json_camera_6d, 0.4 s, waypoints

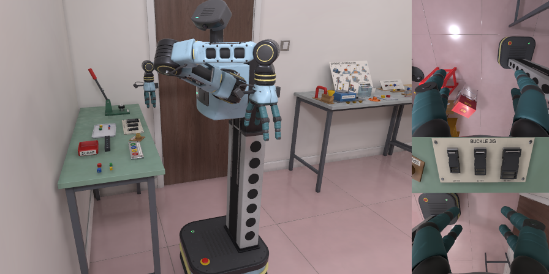R -333 -200 1794, -1 93 35, -30 -34 89, 70, tips 19 -43 131, 19 43 132, -19 43 131, -19 -42 131. L 166 -26 894, 0 93 36, -29 -34 89, 112, tips 19 66 131, 19 -66 131, -19 -66 131, -19 66 131. Base. Camera 590, 0 -93 -36
{"right": {"position": [-0.333, -0.200, 1.794], "rotation": [-0.953, 0.102, -0.285, -0.302, -0.340, 0.891], "gripper": 0.070, "thumb": [0.019, -0.043, 0.131], "index": [0.019, 0.043, 0.132], "middle": [-0.019, 0.043, 0.131], "ring": [-0.019, -0.042, 0.131]}, "left": {"position": [0.166, -0.026, 0.894], "rotation": [-0.956, 0.105, -0.274, -0.293, -0.341, 0.893], "gripper": 0.112, "thumb": [0.019, 0.066, 0.131], "index": [0.019, -0.066, 0.131], "middle": [-0.019, -0.066, 0.131], "ring": [-0.019, 0.066, 0.131]}, "base": [0.000, 0.000, 0.000]}

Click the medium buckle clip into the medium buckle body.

{"right": {"position": [-0.322, -0.203, 1.796], "rotation": [-0.953, 0.108, -0.282, -0.302, -0.336, 0.892], "gripper": 0.071, "thumb": [0.018, -0.043, 0.131], "index": [0.019, 0.043, 0.131], "middle": [-0.019, 0.043, 0.131], "ring": [-0.019, -0.042, 0.131]}, "left": {"position": [0.166, -0.026, 0.894], "rotation": [-0.956, 0.105, -0.273, -0.293, -0.342, 0.893], "gripper": 0.112, "thumb": [0.019, 0.066, 0.131], "index": [0.019, -0.066, 0.131], "middle": [-0.019, -0.066, 0.131], "ring": [-0.019, 0.066, 0.131]}, "base": [0.000, 0.000, 0.000]}
